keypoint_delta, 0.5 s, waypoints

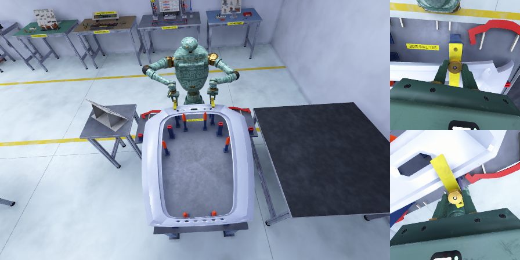R -265 1188 1284, 0 100 0, -98 0 21, 32. L 135 1187 1302, 0 100 0, 99 0 -13, 32. Base. Camera 1481, -3 80 60, 100 4 0

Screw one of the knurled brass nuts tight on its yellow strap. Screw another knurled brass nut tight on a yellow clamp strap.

R499499501455500491545501507 L500500498457500489545500513 B500500500
